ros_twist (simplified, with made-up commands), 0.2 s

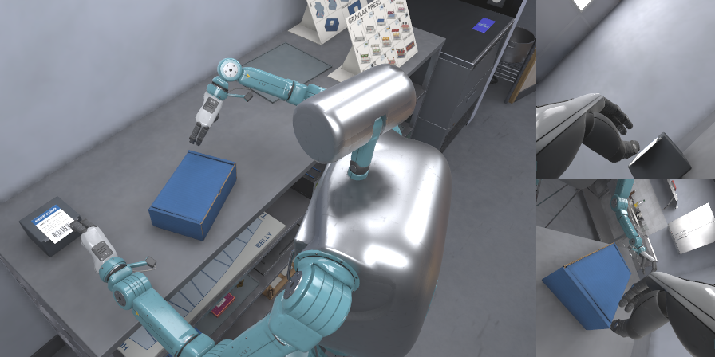R 562 -250 141, 34 10 -94, -4 100 9, 25, tips 15 27 125, 21 66 125, 5 67 125. L 680 164 114, 84 -30 -45, -42 16 -89, 22, tips 15 -28 124, 21 -65 125, 4 -65 125. Base. Camera 14 615 1040, 24 -64 -73, -93 -37 2

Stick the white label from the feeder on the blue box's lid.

right_twist: {linear: {x: 0.000, y: 0.000, z: 0.000}, angular: {x: 0.00, y: 0.00, z: 0.00}}
right_gripper: {position: 0.025}
right_thumb: {thumb_x: 0.000, thumb_y: 0.000, thumb_z: 0.000}
right_index: {index_x: 0.000, index_y: 0.000, index_z: 0.000}
right_middle: {middle_x: 0.000, middle_y: 0.000, middle_z: 0.000}
left_twist: {linear: {x: 0.086, y: 0.043, z: -0.096}, angular: {x: -0.07, y: -0.12, z: 0.13}}
left_gripper: {position: 0.022}
left_thumb: {thumb_x: 0.000, thumb_y: 0.000, thumb_z: 0.000}
left_index: {index_x: 0.000, index_y: 0.000, index_z: 0.000}
left_middle: {middle_x: 0.000, middle_y: 0.000, middle_z: 0.000}
cmd_vel: {linear: {x: 0.000, y: 0.000}, angular: {z: 0.00}}
